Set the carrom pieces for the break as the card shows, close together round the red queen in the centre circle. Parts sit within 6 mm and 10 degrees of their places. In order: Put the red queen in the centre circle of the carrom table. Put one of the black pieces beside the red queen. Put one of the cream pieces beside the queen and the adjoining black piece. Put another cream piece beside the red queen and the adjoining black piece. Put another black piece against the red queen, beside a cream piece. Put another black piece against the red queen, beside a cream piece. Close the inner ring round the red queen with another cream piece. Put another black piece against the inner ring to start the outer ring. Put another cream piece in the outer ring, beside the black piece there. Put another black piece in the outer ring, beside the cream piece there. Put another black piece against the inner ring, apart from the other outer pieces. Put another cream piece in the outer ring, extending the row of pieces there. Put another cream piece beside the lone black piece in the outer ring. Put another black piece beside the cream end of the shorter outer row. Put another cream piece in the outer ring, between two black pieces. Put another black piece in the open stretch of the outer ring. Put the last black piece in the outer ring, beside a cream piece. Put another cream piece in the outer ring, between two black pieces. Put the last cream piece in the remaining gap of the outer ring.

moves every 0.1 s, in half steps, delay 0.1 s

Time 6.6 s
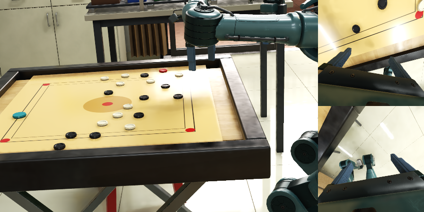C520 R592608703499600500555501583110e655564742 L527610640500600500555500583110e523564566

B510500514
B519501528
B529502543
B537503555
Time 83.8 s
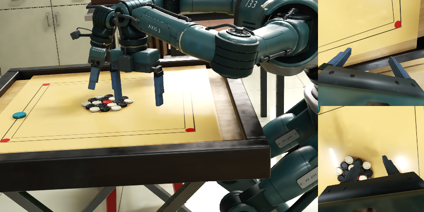C520 R441620650473596499503501600069e505570708 L481607556500600500585500447110e534567504

R563478575499500487532
R563478575499500487500
R563478575501500487500
R563476575501500487500
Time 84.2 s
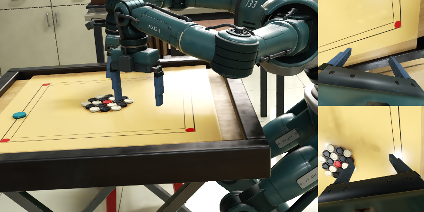C520 R456615668482598499502501600109e516568728 L481607556500600500585500447110e534567504

R561476575499500487500e552484562
R562478573499500487500
R563478575501500487500
R563478575501500487500
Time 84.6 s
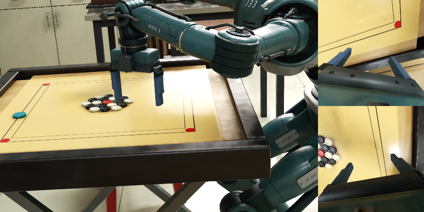C520 R468611682489599499503501600110e524566738 L481607556500600500585500447110e534566504

R560478572499500487500
R552482562500500489500
R540486548500500491500
R521492527
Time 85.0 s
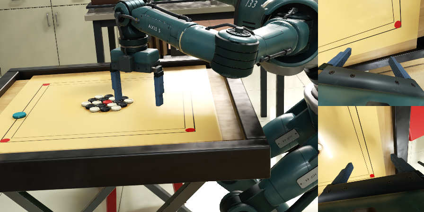C520 R480607697497600499502501600110e536566748 L482607556500600500585500447110e534566504

R507496509
hold
R500500500
hold
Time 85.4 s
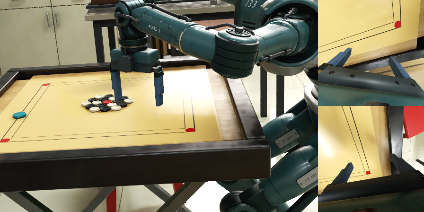C520 R483605701499600499502501600110e539566750 L481607556500600500585500447110e534566504

hold
hold
hold
hold
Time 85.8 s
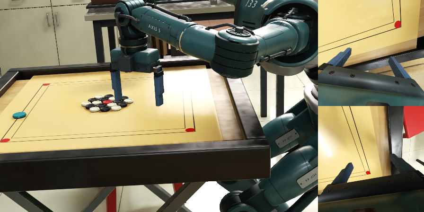C520 R483605700499600499502501600110e539566750 L481607556500600500585500447110e534566504

hold
hold
hold
hold
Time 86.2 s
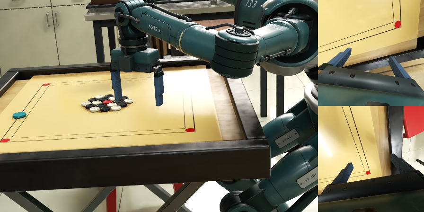C520 R483605700499600499502501600110e539566750 L481607556500600500585500447110e534566504

done
